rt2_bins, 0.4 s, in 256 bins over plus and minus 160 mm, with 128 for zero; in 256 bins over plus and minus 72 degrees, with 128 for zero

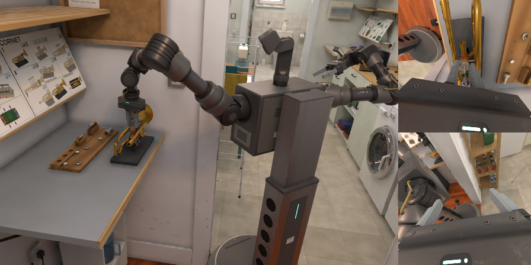R 196 -428 302, 32 81 -49, 87 -46 -18, 110. L 299 579 148, 0 1 -100, 83 55 0, 23. Base. Camera -888 944 699, 78 -46 -43, -49 -87 5

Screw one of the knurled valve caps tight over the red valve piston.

0 128 128 128 128 128 128 0 128 128 129 128 128 77 167 128 128 128
